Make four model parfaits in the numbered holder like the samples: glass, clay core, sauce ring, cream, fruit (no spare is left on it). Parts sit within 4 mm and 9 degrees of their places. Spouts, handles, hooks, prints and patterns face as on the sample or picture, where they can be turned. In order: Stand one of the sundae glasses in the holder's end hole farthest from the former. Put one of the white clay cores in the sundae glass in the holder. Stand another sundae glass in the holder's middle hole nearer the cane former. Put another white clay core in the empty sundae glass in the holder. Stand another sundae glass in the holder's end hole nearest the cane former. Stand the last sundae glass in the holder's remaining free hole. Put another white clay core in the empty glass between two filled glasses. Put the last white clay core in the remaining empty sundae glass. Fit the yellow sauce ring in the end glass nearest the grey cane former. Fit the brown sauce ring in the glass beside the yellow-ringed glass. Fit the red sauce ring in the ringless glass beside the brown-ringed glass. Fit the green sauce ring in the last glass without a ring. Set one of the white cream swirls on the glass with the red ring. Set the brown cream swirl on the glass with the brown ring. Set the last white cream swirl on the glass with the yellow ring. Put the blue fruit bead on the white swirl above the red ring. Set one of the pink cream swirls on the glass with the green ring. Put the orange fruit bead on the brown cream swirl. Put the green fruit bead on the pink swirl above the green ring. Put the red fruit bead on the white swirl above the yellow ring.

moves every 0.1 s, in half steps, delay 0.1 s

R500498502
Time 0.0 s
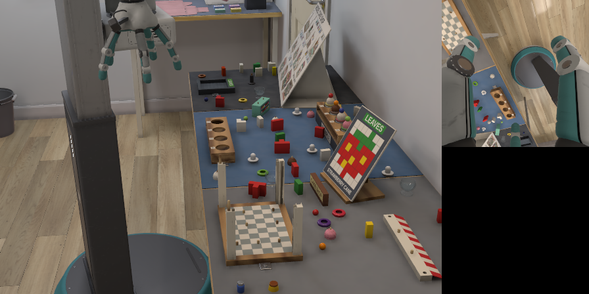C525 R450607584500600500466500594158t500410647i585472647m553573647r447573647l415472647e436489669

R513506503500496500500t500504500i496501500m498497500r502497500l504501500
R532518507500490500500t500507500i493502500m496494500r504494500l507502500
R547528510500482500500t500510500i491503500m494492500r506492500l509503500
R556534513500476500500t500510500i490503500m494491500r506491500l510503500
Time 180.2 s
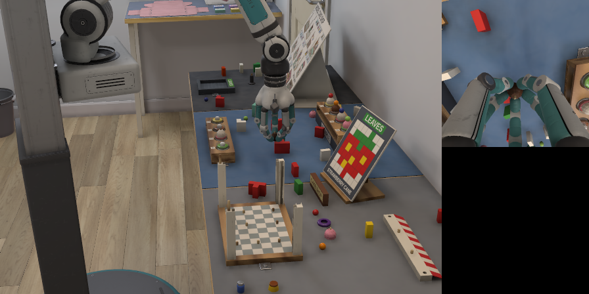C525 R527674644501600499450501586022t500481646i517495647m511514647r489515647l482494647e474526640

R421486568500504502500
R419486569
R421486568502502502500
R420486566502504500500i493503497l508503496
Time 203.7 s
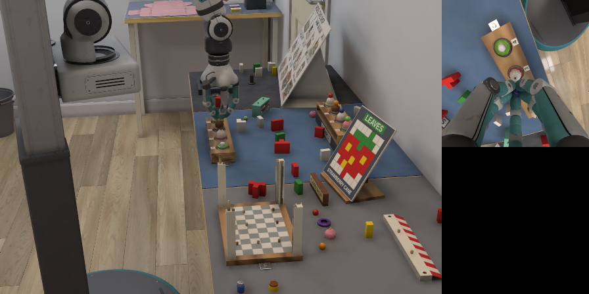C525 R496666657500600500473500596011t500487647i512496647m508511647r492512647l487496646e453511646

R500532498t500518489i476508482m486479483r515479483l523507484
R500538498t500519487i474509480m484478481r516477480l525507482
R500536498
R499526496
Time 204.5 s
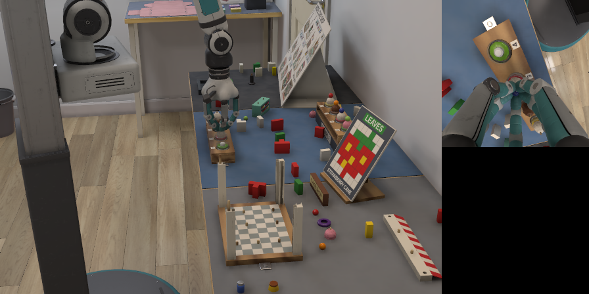C525 R496676657500600500473500596009t500489646i511496646m508510646r493511646l488496645e462517648

hold
hold
R498494498t500516490i478509485m485482485r513479484l521506486
R498484498t500513493i483507489m488485489r510483488l516505490
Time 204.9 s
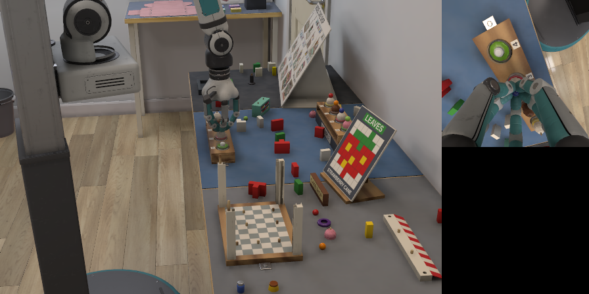C525 R496675657500600500473500596009t500489646i511496646m508510646r493511646l488496646e462517648

R498486498t500510494i486506491m490488491r508485490l513504492
R497492497t500509495i488505493m492490493r507487492l511503494
Rt500508496i490505494m493492494r506489493l509503495
Rt500507496i491504495m494493495r505490494l508503496
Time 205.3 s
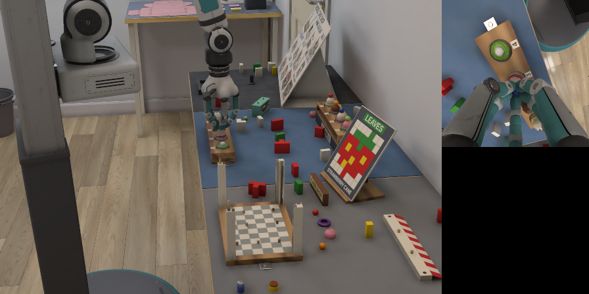C525 R496673656500600500473500596010t500488647i511496647m508510647r492511647l487496646e460516648

Rt500506497i492504496m494494496r505491495l507502497
R500508498i493504496m495494496r505492495
R500514498t500506497l507502496
R498512498i493503496r504492495l506502496
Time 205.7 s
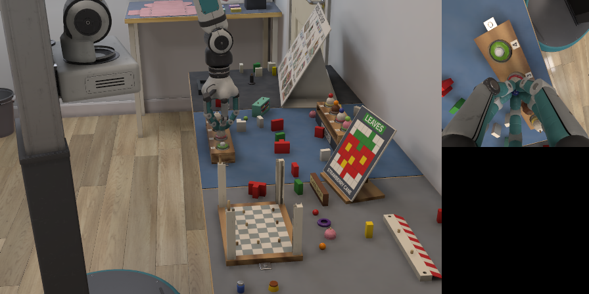C525 R496675656500600500473500596011t500488647i512497647m508511647r492511647l487496647e462517648

Rt500505497m496494496
R498502498i494503496m496495496r504493496l506502497
hold
Rt500504498i496502497m497496498r503495497l504502498
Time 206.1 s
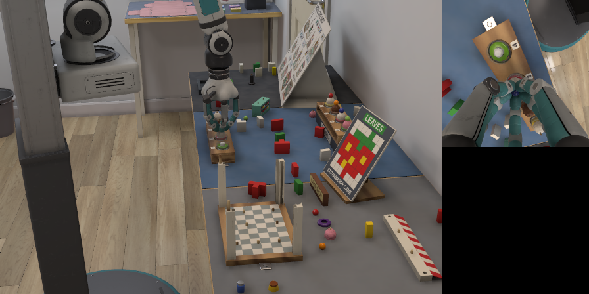C525 R496675657500600500473500596011t500488647i511496647m508511646r492511647l487496646e462517648

R500500498t500501499i498501499m499499499r501498499l501501499
R500496498t500499500i500500501m500500501r499500500l499500500
hold
R498498498t500499500i501500500m500501500r499501500l499500500
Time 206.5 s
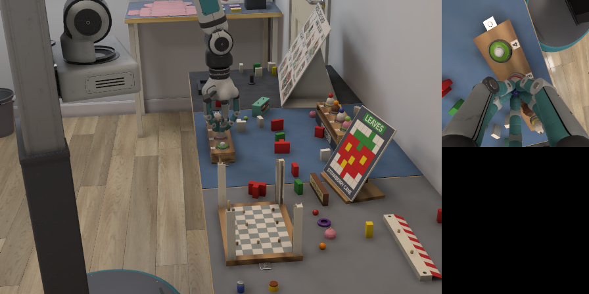C525 R496675657500600500473500596013t500486647i513496648m508512647r491512647l485495647e462517648

Rt500499500m501501499l499500500
Rt500497500i503499499m502503499r498503500l497499500
Rt500493499i508497499m504505499r496505499l493498499
Rt500493500m504505500l493498500
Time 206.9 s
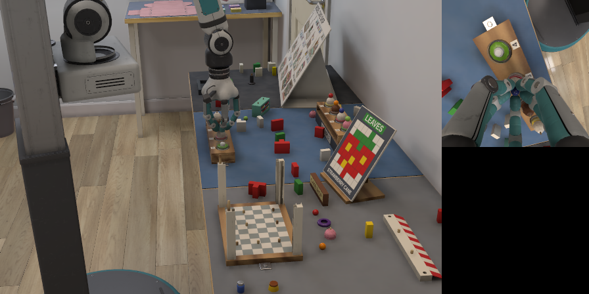C525 R496675657500600500473500596019t500483647i515495647m510514646r489514647l483495646e462517648

Ri506498500r498503500l496498500
R500494498t500499500i502499500
R500474498t500497500i504499500m502503500r498503500l497499500
R502452491t500496500i504499500m502503500r498503500
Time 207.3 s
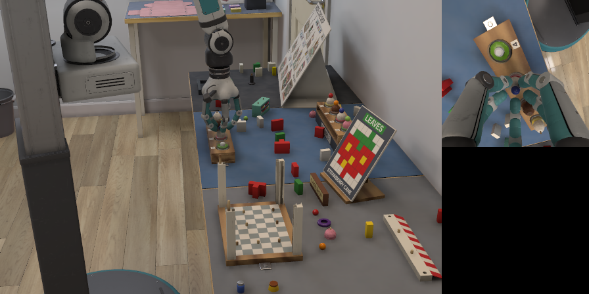C525 R496673657500600500473500596028t500478647i521493646m513518646r487518647l479493646e460515648

R517440466m502503500
R534442440
R547452422
R553464415
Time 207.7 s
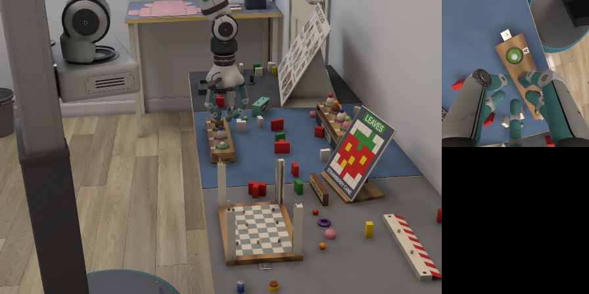C525 R504660643500600500473500596035t500475647i524492646m515520646r485520647l476492646e452510640

R557474412500502500500
R556480410
R556486410498502500500
R558490410
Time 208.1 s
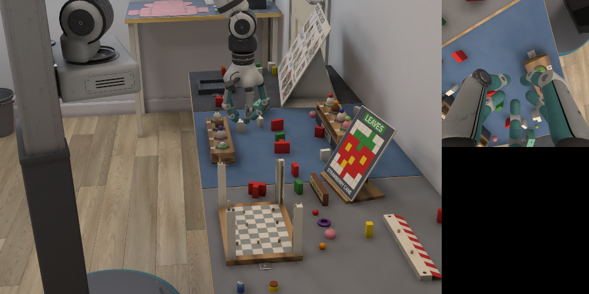C525 R515657627500600501474499597035t500475647i524492646m515521647r485520647l476492646e455512632

R559494412
R559498412500502498500
R561502413
R561504413498502500500
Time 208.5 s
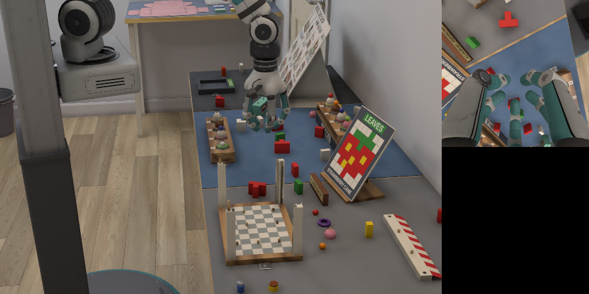C525 R528656608500600501475499597035t500474647i524492646m515521647r485520647l476492646e463518624

R559506414498502500500
R559510414
R555512413500502498500
R552514409
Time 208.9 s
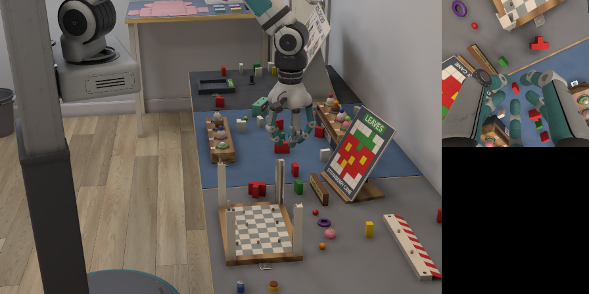C525 R541659589499600501477499597035t500475647i524492646m515521647r485520647l476492646e471527614

R548518408498502498500
R541522407
R535526405500502498500
R528530404500502498500
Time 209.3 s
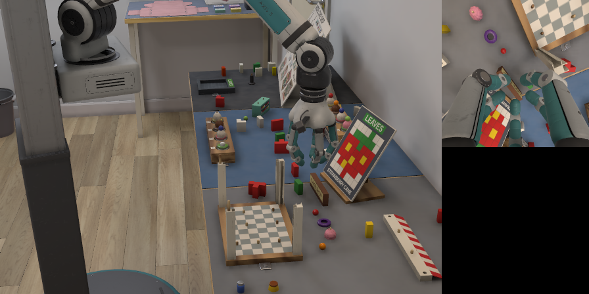C525 R552665566500600501478499598035t500474647i524492646m515521647r485520647l476492646e478540604

R523534405
R517536406
R513538407498502500500
R510536412
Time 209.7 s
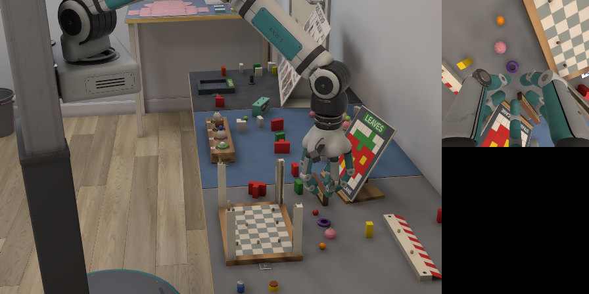C525 R555672548499600500479500598035t500474647i524492646m515521647r485520647l476492646e482556593

R508528431500502498500
R504518452
R501508477
hold
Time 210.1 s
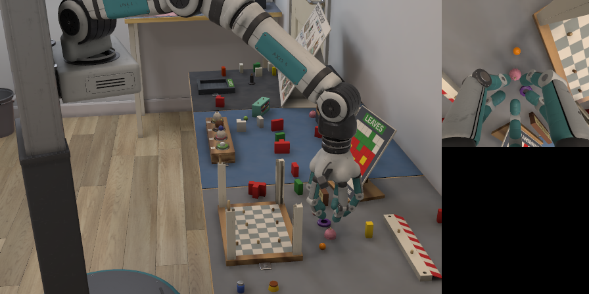C525 R557677536500600501480499598035t500474647i524492646m515521647r485520647l476492646e483567587

hold
hold
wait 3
R497496503
hold
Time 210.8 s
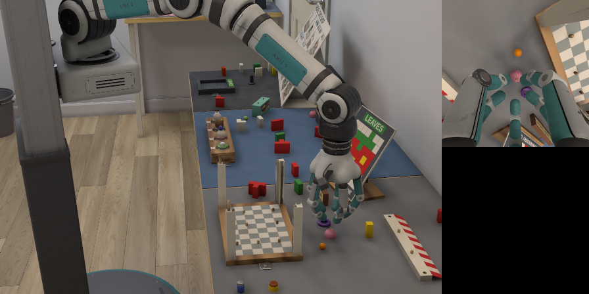C525 R557677536500600500480500598035t500474647i524492646m515521647r485520647l476492646e483566588

hold
R498500502
R498518500
R498538500
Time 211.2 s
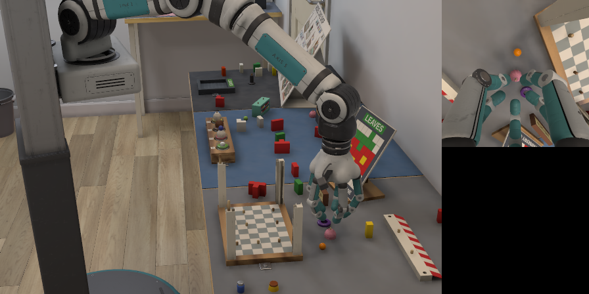C525 R557678537500600500480500598035t500474647i524492646m515521647r485520647l476492646e483567587

R498550500
R498548500
R498534502
R497520503
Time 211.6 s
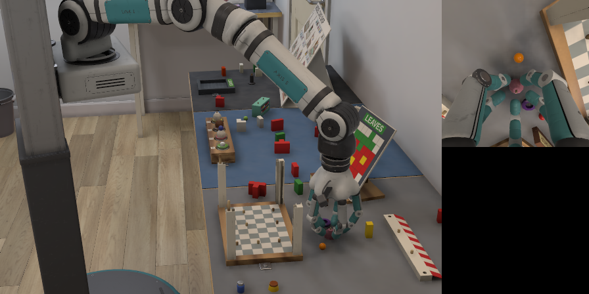C525 R557689537500600500480500598035t500474647i524492646m515521647r485520647l476492646e484575587

R498506500
hold
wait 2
Rt500504500i497501500m498497500r502497500l502501500
Rt500505500i496501500m497496500r503496500l504501500
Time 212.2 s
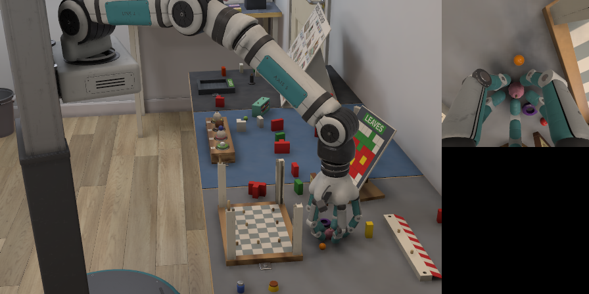C525 R557690536500600500480500598034t500475647i524492646m515520647r485520647l476492646e484576586

Rt500505500i496501500r503496500
Rt500506500i495501500m497496500r503496500l504501500
Rt500505500i495502500m497496500r503496500l504501500
Rt500505500m497496500r503496500l504501500
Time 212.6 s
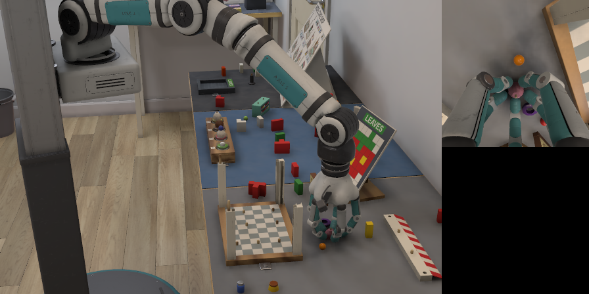C525 R557690536500600500480500598024t500481647i520493647m512517647r488516647l480493646e484576586

Rt500500499i500500499m500500499r501500499l504501500
Ri500500499m500500499l502501500
Rt500506497i494502497m496494496r504494496l504502497
Rm495493497r505493497
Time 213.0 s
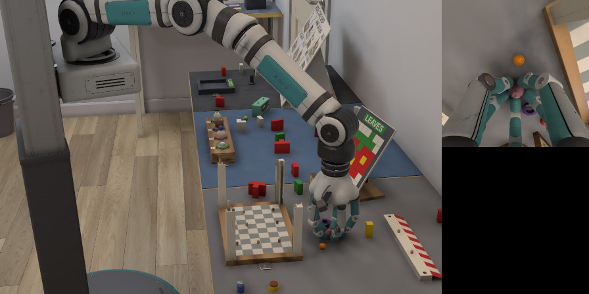C525 R557690536500600500480500598023t500481647i519494646m512516647r489516647l483494647e484576586

Rr504494498l503501498
Rl504501498
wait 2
R498502500
R498506500
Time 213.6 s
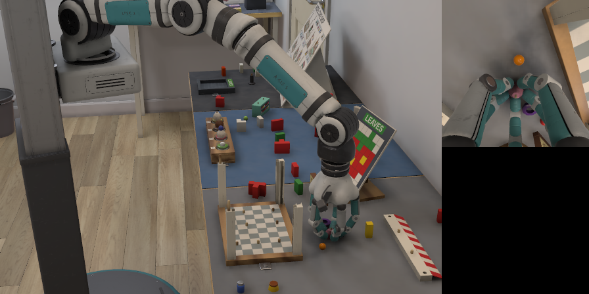C525 R557690536500600500480500598021t500482647i518494646m511516647r489515647l483494646e484576586

Rr504494497
R497504503i494503498m496493497l505502498
Rt500506497i494503497m496493496r505493496
hold
R497500503
R497482503
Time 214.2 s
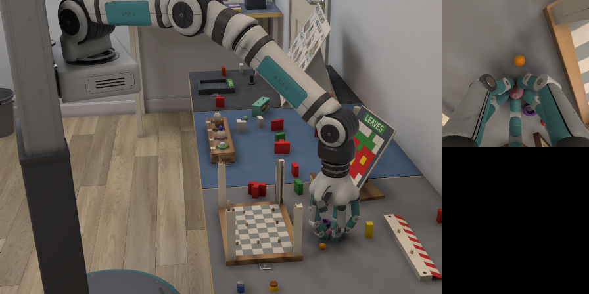C525 R557690536500600500480500598021t500483647i517494647m511516647r489515647l483494646e484576586

R495458507
R494434530
R489426555
R486432577
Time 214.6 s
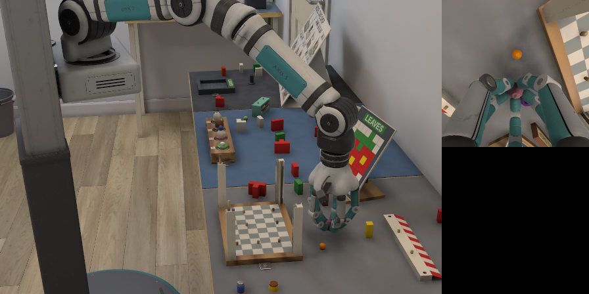C525 R556679543500600500480500598021t500482647i517494647m511516647r489515647l483494646e483562590

R484444589
R482454596
R480458598
R474462598
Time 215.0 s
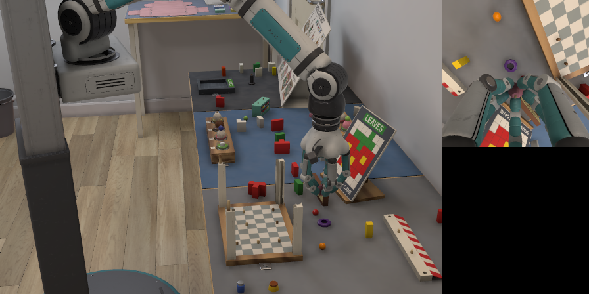C525 R553668562500600500480500598021t500482647i517494647m511516647r489515647l483494646e480545601

R468468597
R459474595
R453478594
R444484590
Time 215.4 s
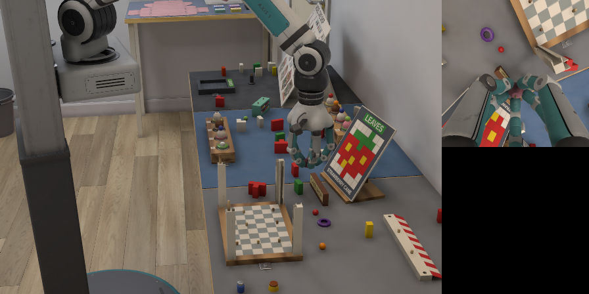C525 R546663580500600500480500598021t500482647i517494647m511516647r489515647l483494646e474531611

R436490585
R431496580m497493497r505492496l505503497
R427500579
R427502579
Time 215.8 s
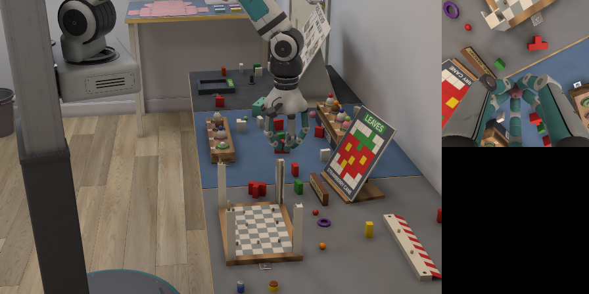C525 R531662601500600500480500598021t500483647i517494647m511516647r489515647l483494646e467522620

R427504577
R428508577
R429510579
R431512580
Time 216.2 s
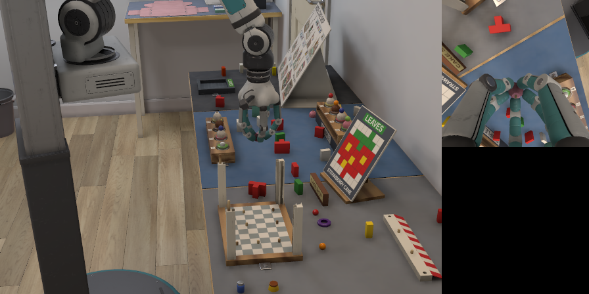C525 R517664616500600500480500598021t500483647i518494647m511516647r489515647l483494646e461516628

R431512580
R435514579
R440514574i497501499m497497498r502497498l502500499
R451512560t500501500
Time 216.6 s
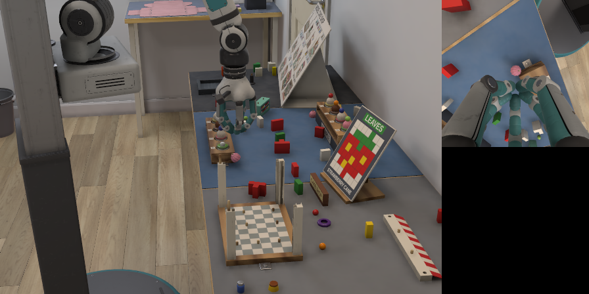C525 R503667633500600500480500598009t500488644i513496644m508510645r493509644l487496644e457513636

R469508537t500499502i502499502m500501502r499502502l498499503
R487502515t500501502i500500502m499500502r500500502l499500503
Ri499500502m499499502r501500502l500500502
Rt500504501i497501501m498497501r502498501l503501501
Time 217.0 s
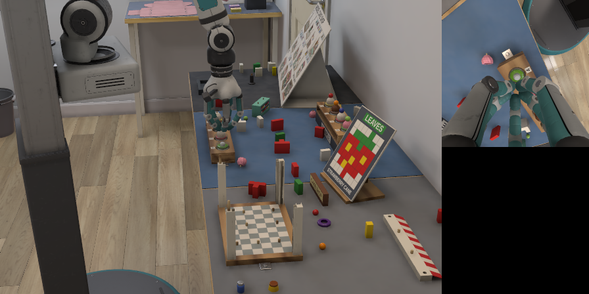C525 R498668640500600500480500598010t500488646i513496646m508511646r492510646l485495646e456512638

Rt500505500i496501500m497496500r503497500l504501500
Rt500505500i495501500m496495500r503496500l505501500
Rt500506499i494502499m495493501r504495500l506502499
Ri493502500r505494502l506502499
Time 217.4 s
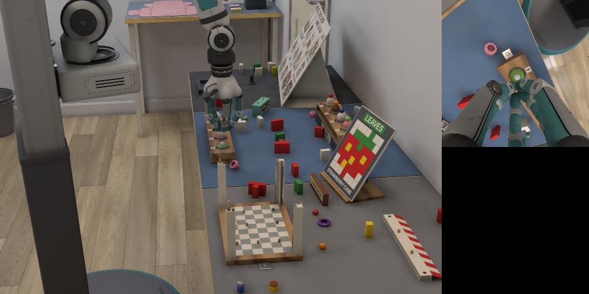C525 R498668640500600500480500598005t500491648i512497648m507509649r493508648l487496648e456513638

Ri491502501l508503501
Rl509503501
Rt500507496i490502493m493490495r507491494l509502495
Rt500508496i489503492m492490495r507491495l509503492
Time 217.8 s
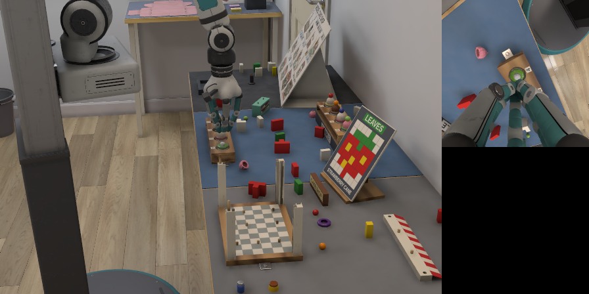C525 R498668640500600500480500598003t500491649i510497652m507508652r495507651l489496652e456513638

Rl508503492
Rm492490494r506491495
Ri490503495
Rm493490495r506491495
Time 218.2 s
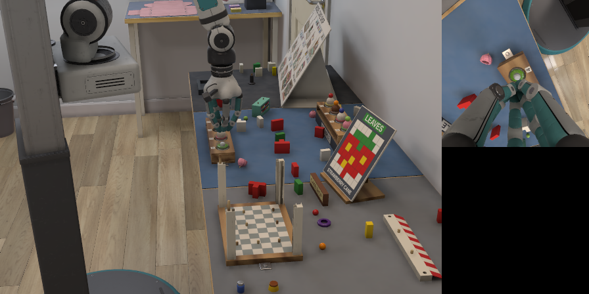C525 R498668640500600500480500598001t500493648i511497650m506507651r494506651l488497649e456513638

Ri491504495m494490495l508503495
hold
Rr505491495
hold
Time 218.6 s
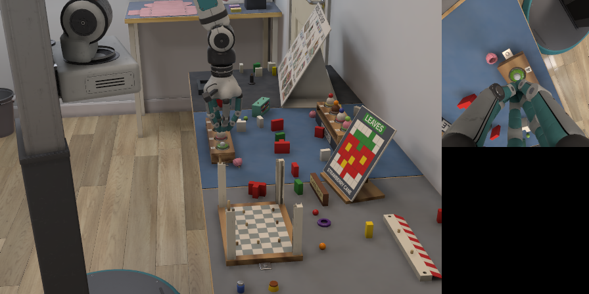C525 R498668640500600500480500598000t500493648i511497650m506507651r494506651l488497649e456513638

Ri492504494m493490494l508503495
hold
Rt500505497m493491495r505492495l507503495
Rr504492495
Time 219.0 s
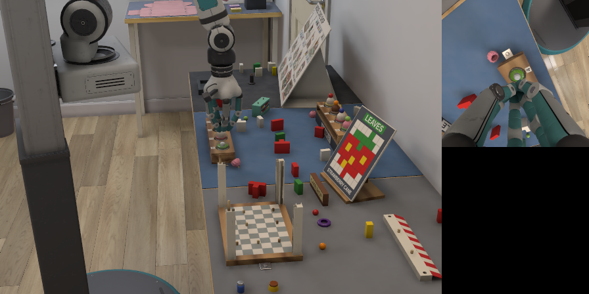C525 R498668640500600500480500598000t500494647i512497649m506507651r494506651l488496648e456513638

Ri492503495m492491494
R502502498500502500500t500502498i495502497m494493496r503494497l505502497
R510506490500508500500t500488500i509498499m503505500r494506500l492498499
R517510484500514500500t500471501i524493499m514519498r484519500l477493499
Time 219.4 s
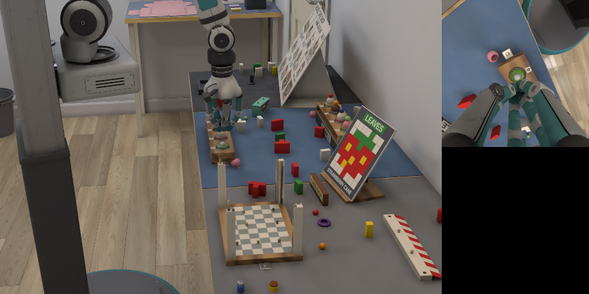C525 R499669639500600500482500598002t500492647i513497649m505507651r492507651l486496648e458513638

R521512481500518500500t500470500i530491498m517524497r481525497l475493498
R523514483500520500500t500477499i524492499m517523497r483523498l478493500
R524514480500522500500t500488499i513495499m511515497r491514497
R524514480500522500500r497507498l495498500
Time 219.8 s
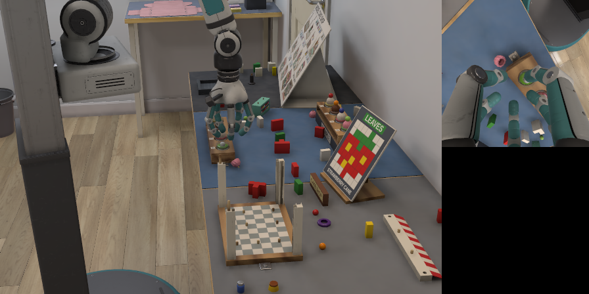C525 R503672636500600500494500600057t500463647i539489647m520528648r475528648l463489647e463516636

R524514480500522500500t500498500i500499500m502503499
R524514480500522498500r501501499
R522514481500522498500
R522512481500522500500i499500500l501500500
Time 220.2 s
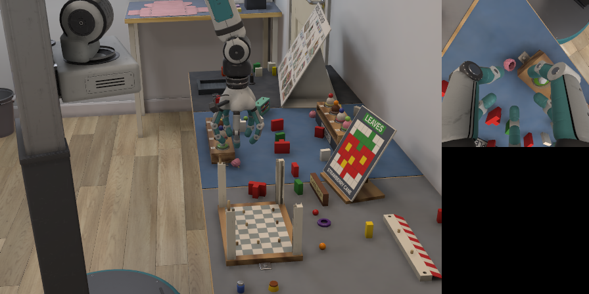C525 R509675632500600500511500599066t500459647i540488647m523533647r475532647l460488647e467520634

R522512481500520500500
R519510484500516500500
R516508486500512500500i499500500r501500500
R510506490500508500500
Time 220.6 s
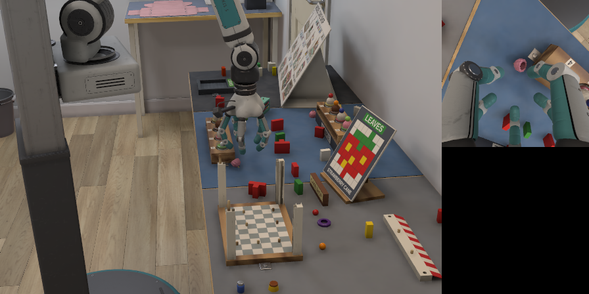C525 R514678629500600500525500597065t500459647i540488647m523533647r475532646l461488647e471523632

R505504495500504498500
hold
R498498500500500500500
hold
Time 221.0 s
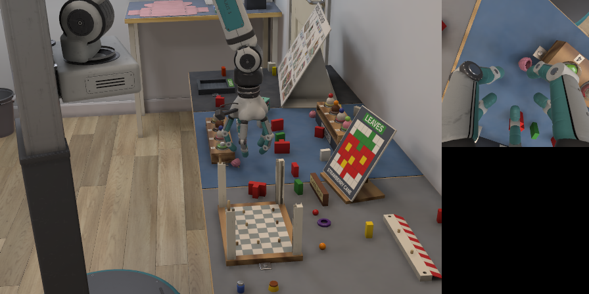C525 R515679628500600500528500596065t500459647i539488647m523533647r476532646l461488647e472524631

hold
hold
hold
R498500498
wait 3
R500508498
R500518498
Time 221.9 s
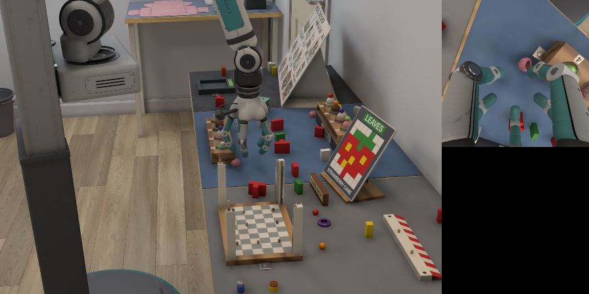C525 R515679628500600500528500596065t500459647i539488647m523533647r476532646l461488647e472524631

R498524498
R498526498
R500526498
R500522498
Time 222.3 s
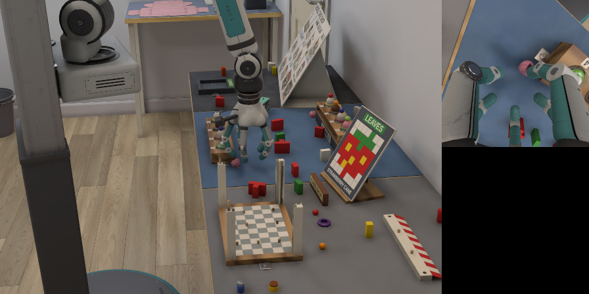C525 R515685627500600500528500596065t500459647i539488647m523533647r476532646l461488647e476528631

R505514495
R510506492
R514500491
R514500491
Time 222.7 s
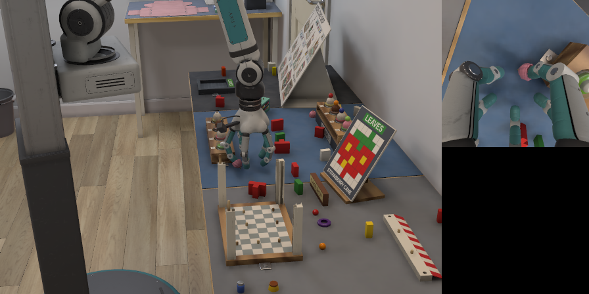C525 R517687626500600500528500596065t500459647i539488647m523533647r476532646l461488647e478531630

R512500491
R512498491
R514498491
R514498491
